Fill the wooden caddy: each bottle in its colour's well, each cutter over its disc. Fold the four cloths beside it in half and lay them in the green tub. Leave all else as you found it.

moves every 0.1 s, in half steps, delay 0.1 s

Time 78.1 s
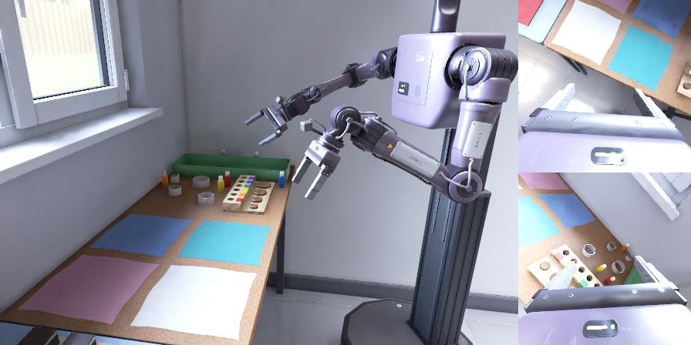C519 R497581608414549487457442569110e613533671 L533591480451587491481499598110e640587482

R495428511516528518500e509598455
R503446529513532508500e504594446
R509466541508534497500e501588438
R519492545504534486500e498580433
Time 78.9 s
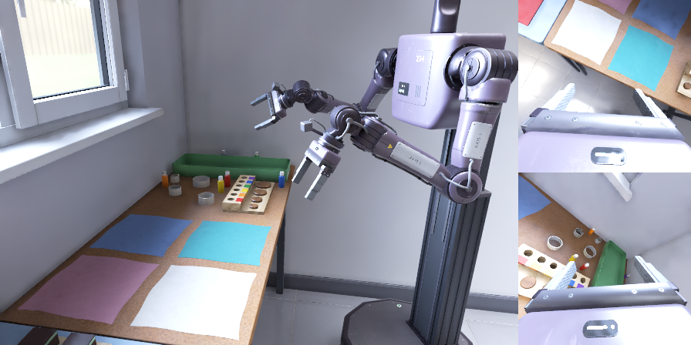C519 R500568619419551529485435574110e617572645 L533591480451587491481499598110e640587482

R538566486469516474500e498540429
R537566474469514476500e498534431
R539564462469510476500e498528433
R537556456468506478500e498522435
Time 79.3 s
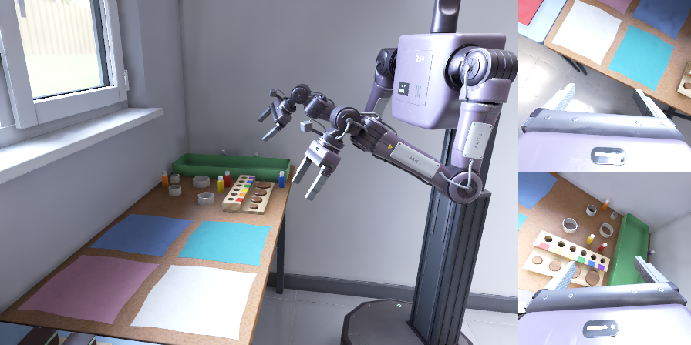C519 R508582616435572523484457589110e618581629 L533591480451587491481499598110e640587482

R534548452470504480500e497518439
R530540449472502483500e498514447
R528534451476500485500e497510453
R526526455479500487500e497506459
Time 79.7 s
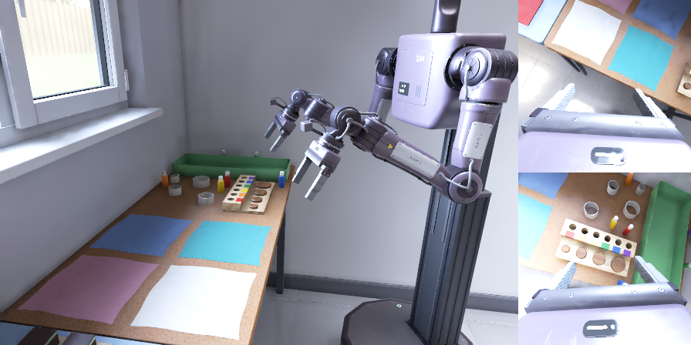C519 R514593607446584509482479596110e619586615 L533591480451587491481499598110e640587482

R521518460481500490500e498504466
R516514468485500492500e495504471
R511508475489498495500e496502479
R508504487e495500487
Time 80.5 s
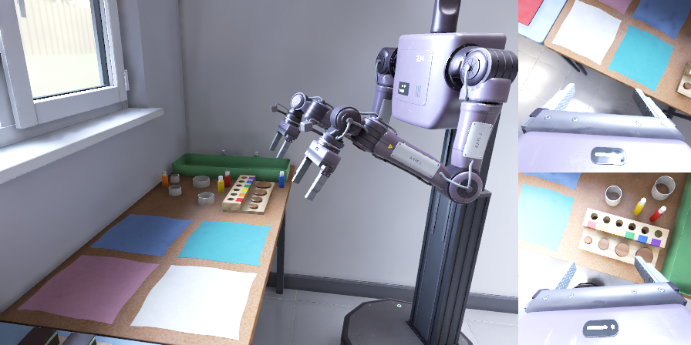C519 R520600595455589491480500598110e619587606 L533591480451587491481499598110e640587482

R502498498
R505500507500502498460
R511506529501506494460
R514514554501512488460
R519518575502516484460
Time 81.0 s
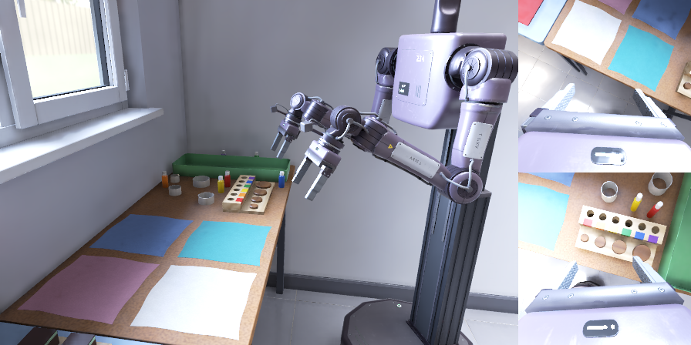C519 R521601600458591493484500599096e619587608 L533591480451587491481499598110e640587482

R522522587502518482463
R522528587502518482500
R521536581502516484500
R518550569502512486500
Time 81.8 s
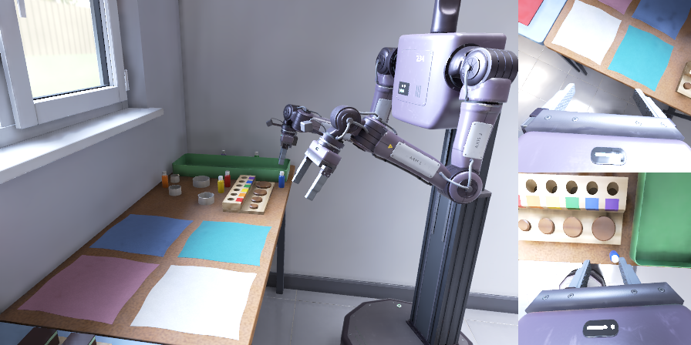C519 R528619631479598500504501600052e618586610 L533591480451587491481499598110e640587482

R509528525501504494500
R505510511
hold
R502498498
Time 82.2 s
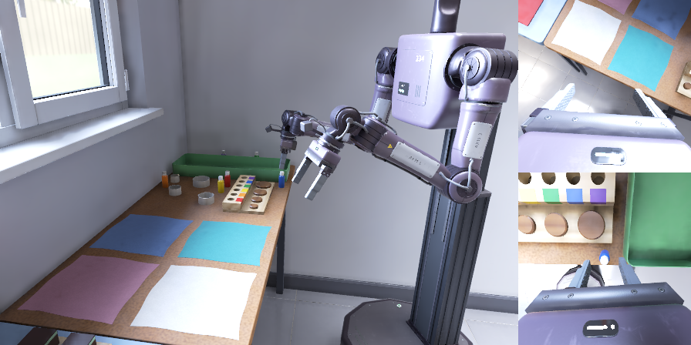C519 R529626637483599501507500600052e616587607 L533591480451587491481499598110e640587482

hold
R502502500
R502514500
R502526498
R502536498
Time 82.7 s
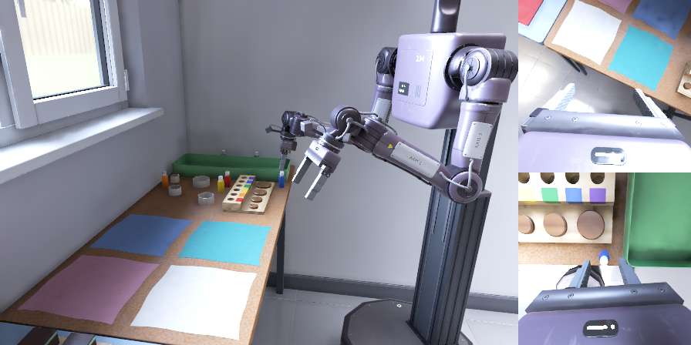C519 R529628637483599501507500600052e616587606 L533591480451587491481499598110e640587482

R500542498
R502546498
R502540498
R502530500
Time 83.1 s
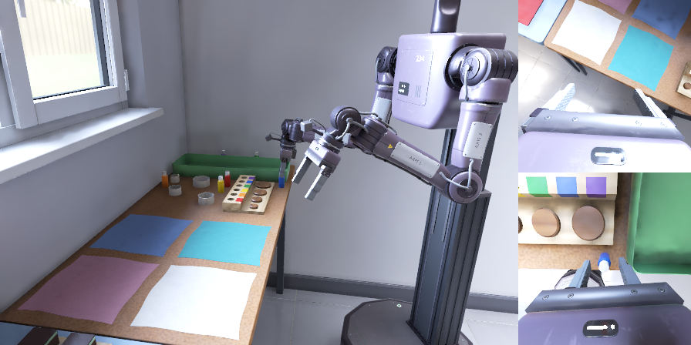C519 R529637637483599501507500600052e614586597 L533591480451587491481499598110e640587482

R502518500e484496480
hold
R502500498
hold
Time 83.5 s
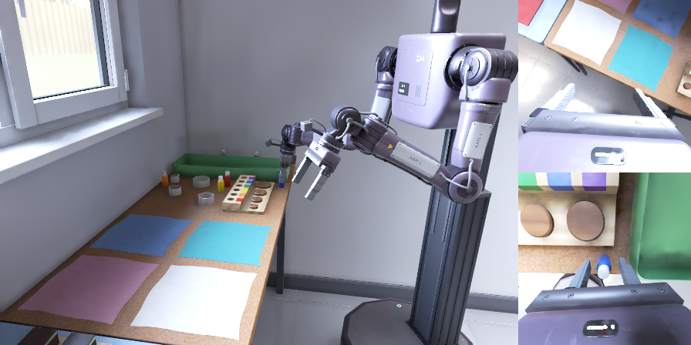C519 R529642637483599501507500600052e611586592 L533591480451587491481499598110e640587482

R502498500
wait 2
R502496498
R504496498
hold
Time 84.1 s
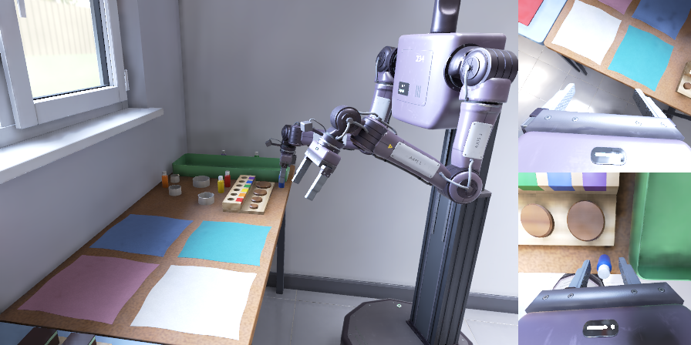C519 R529642637483599501507500600052e612586592 L533591480451587491481499598110e640587482

hold
hold
R502498500500500500497
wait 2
R502498498500500500497
R502498498500500500497
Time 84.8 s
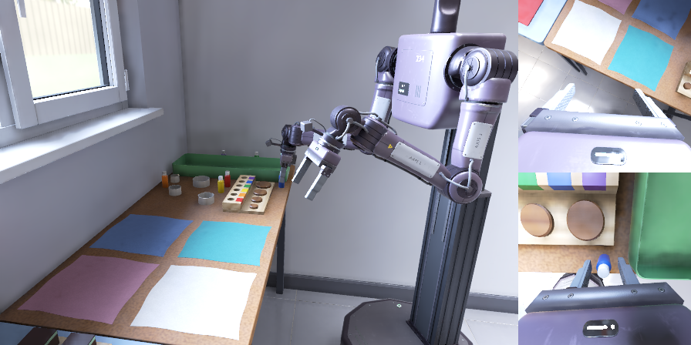C519 R530642637483599501507500600049e612586593 L533591480451587491481499598110e640587482

hold
R502500500500500500497
hold
R500498500500500502497
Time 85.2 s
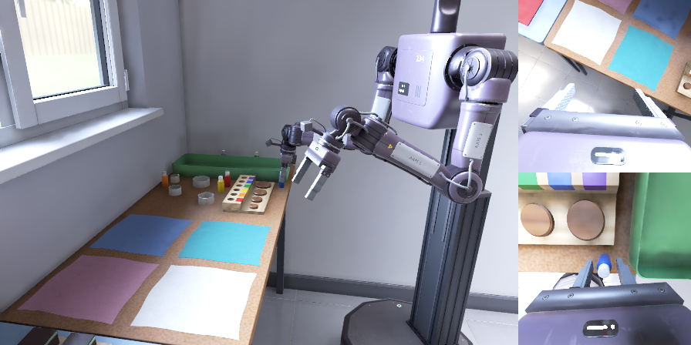C519 R530642637483599501507500600043e612586593 L533591480451587491481499598110e640587482

hold
R502498498500500500497
hold
R502498500502500500497
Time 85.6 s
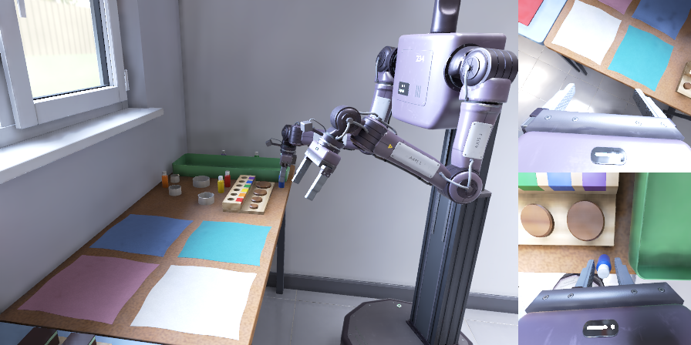C519 R530642637483599501507500600037e612586592 L533591480451587491481499598110e640587482

hold
R502498498500500500497
hold
R502498500500500500497
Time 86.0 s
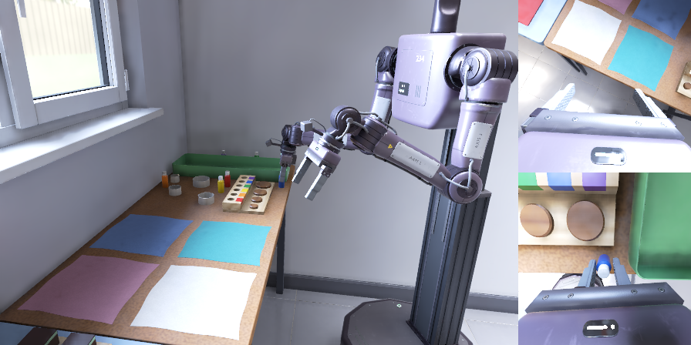C519 R530642637483599502507500600031e612586592 L533591480451587491481499598110e640587482

R502498500
R502498500500500500497
hold
R502498498500500500497
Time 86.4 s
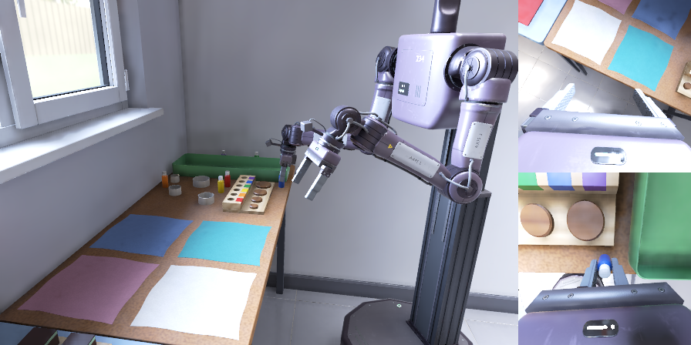C519 R530642637483599502507500600025e612586593 L533591480451587491481499598110e640587482

hold
R502498500500500500497
R502498500500500500497
R502498500500500502497
hold
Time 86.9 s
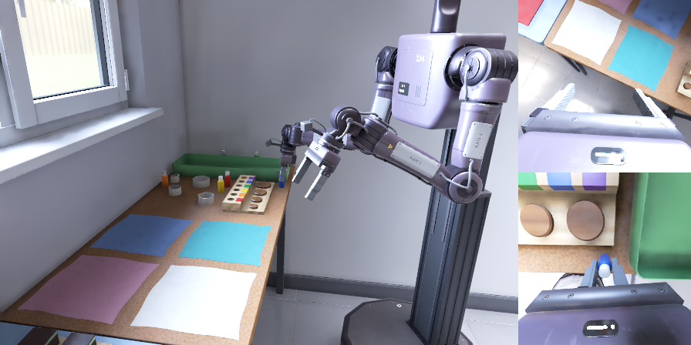C519 R530642637483599501507500600025e612586593 L533591480451587491481499598110e640587482

R502498498500500500500
R502498498500500500497
R500492500
R498474500
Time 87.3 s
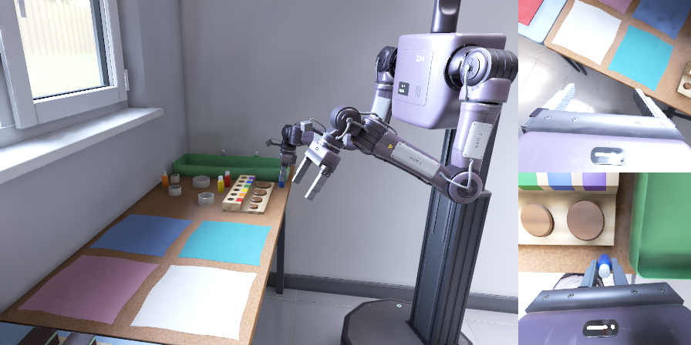C519 R530642637483598501507500600025e612586592 L533591480451587491481499598110e640587482

R496456500
R490444499
R477444493
R455460487
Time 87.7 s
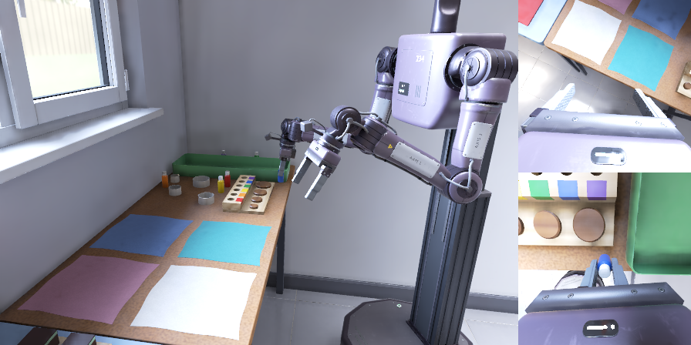C519 R528633637483598502507500600025e613586600 L533591480451587491481499598110e640587482

R440474481
R434478478
R434482480
R431490484
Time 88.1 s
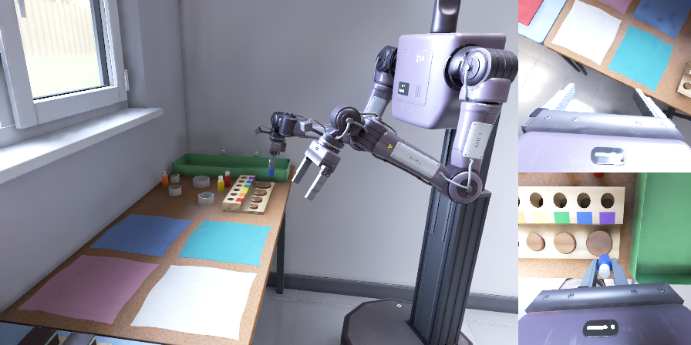C519 R518627634483599501507500600025e604584605 L533591480451587491481499598110e640587482

R431498488
R431500488
R431502490
R433508490
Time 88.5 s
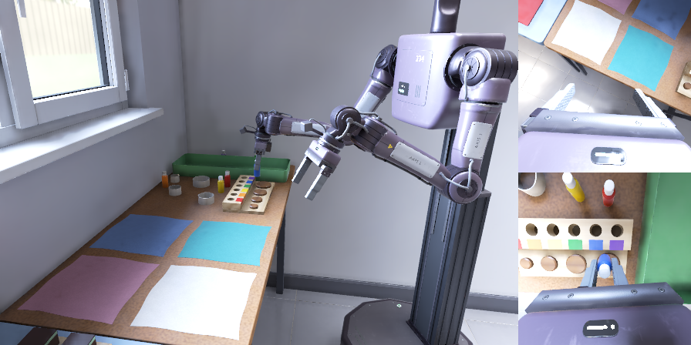C519 R500626630483599501507500600025e590578602 L533591480451587491481499598110e640587482

R441512489
R457512491
R475510493
hold
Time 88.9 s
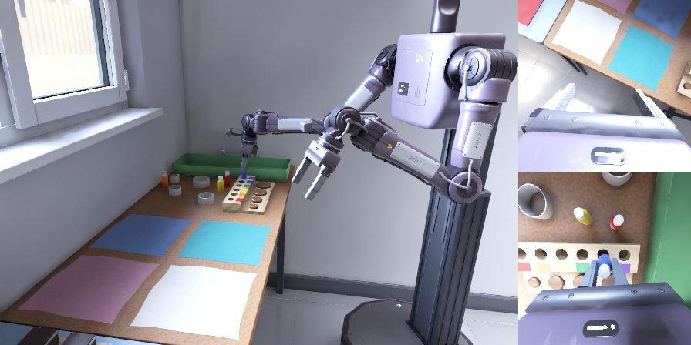C519 R487629628483599501507500600025e578569599 L533591480451587491481499598110e640587482

R502498498
hold
hold
R502500498
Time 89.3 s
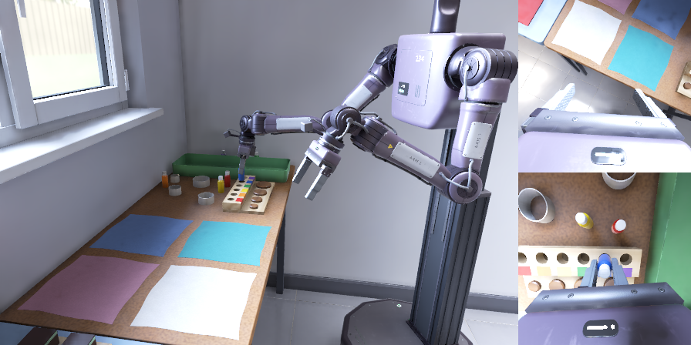C519 R485630628483598501507500600025e577568599 L533591480451587491481499598110e640587482

R504504498
R504506500
R504506500
R504506498
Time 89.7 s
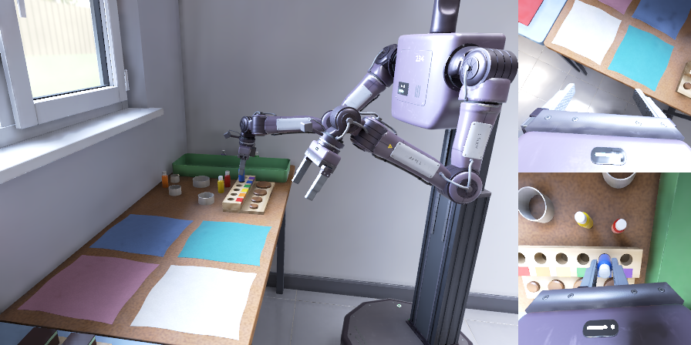C519 R485631628483598501507500600025e577568599 L533591480451587491481499598110e640587482

R504508498
R504508498
R502506498
R502506500
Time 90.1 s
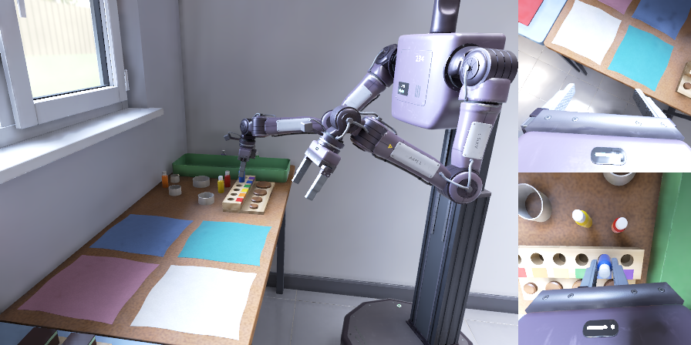C519 R486633628483598501507500600025e577568599 L533591480451587491481499598110e640587482

R502508500
R502508498
R502506498
R502506498
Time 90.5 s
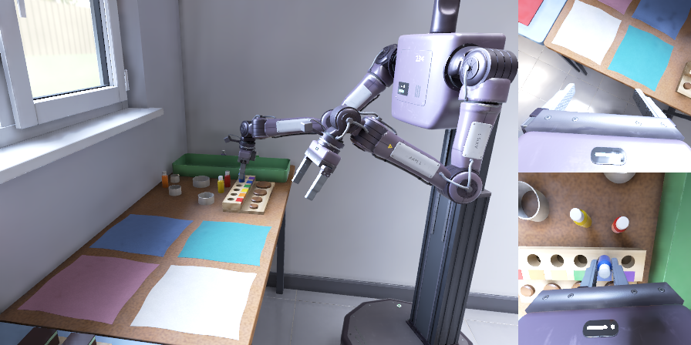C519 R485636628483599501507500600025e577568599 L533591480451587491481499598110e640587482

R504506500
R504506500
R504508498
R502508498
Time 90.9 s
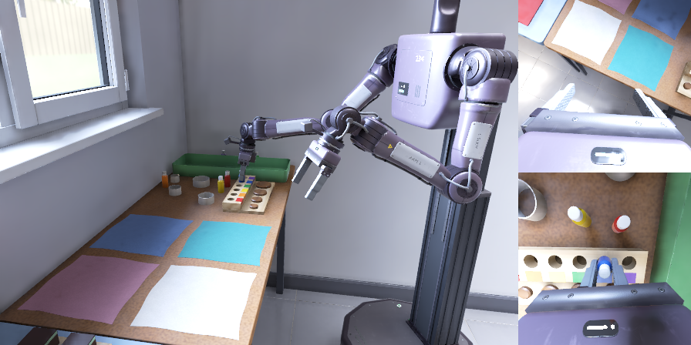C519 R485638628483598501507500600025e576568598 L533591480451587491481499598110e640587482

R502496498
hold
R502498500
hold
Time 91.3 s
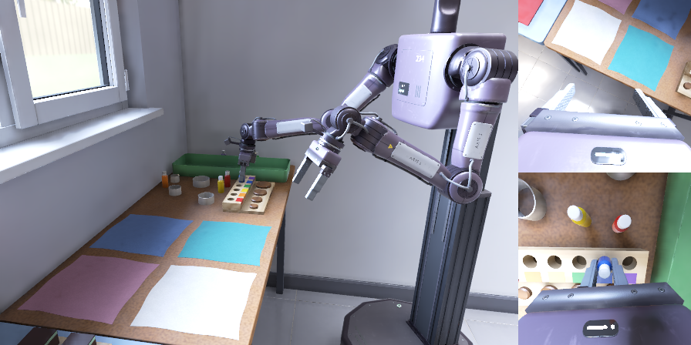C519 R485638628483598501507500600025e576568598 L533591480451587491481499598110e640587482

hold
hold
R502496498500500500517
hold
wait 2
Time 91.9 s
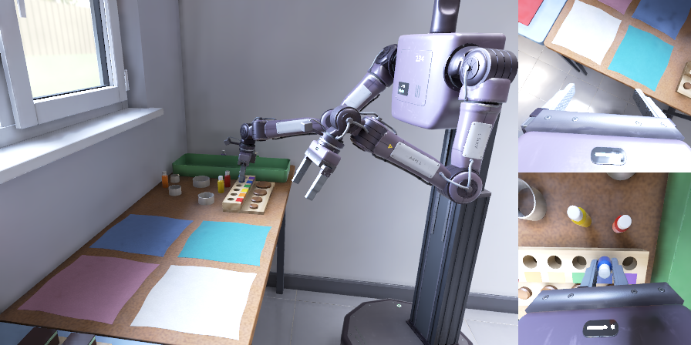C519 R485638628483599501507500600025e576568598 L533591480451587491481499598110e640587482

hold
hold
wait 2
R504478498
R504456500
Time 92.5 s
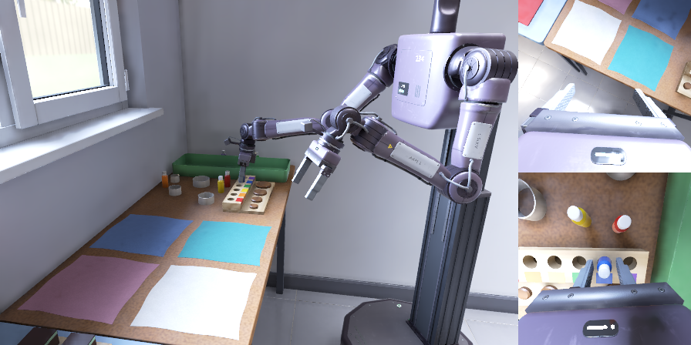C519 R485638628483599501507500600042e576568599 L533591480451587491481499598110e640587482

R504436500
R506426499
R525432491500504500500
R544444483502508502500
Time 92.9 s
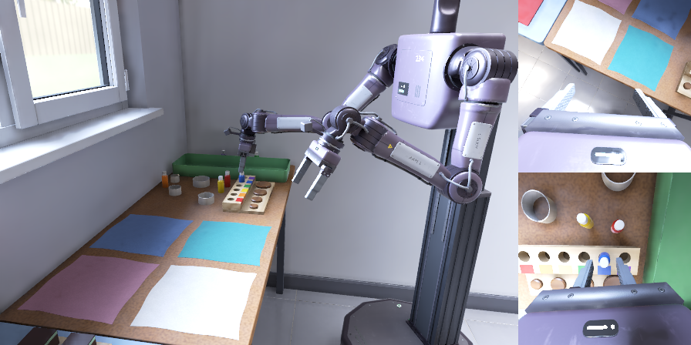C519 R486626628482598501507500600042e578569600 L533591480451587491481499598110e640587482

R557450479502508504500
R557452477500508504500
R547464481500506502500
R534476488500504500500
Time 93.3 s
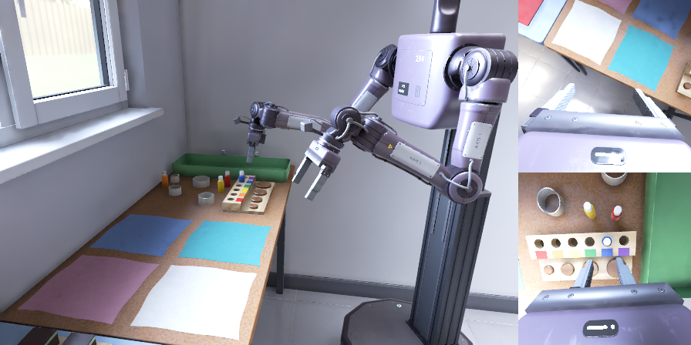C519 R496614624480598503513500599042e588576607 L533591480451587491481499598110e640587482

R519488494
hold
hold
hold
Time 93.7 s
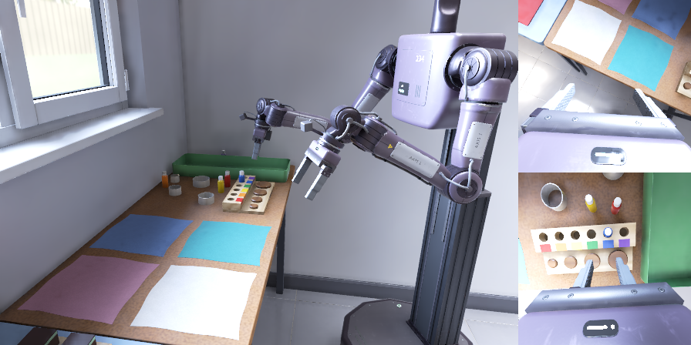C519 R501611622480598503515500599042e591578611 L533591480451587491481499598110e640587482

hold
B504499498
B510497494
B517495489
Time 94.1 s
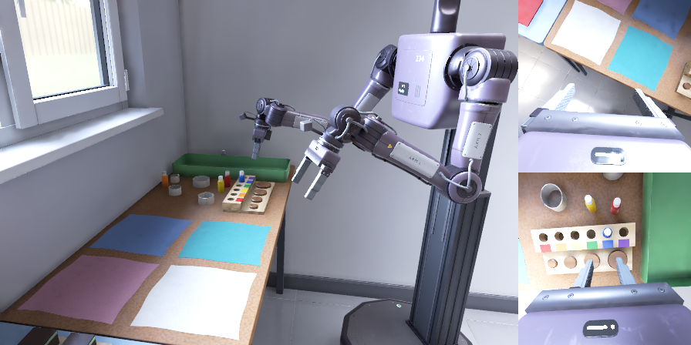C519 R500611623480598503515500599042e591578611 L532591481451587491481499598110e639587482

B524494484
B531492480
B536490477
B541489474
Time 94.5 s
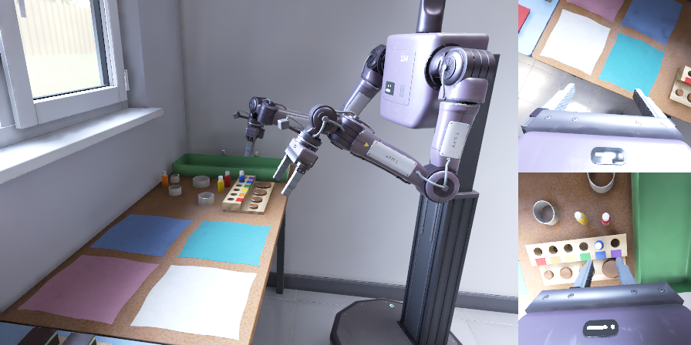C519 R492611632480598505520500598042e583577615 L516591488451587494486499599110e625587484

B544488472
B547487470
B549486469
B550486468
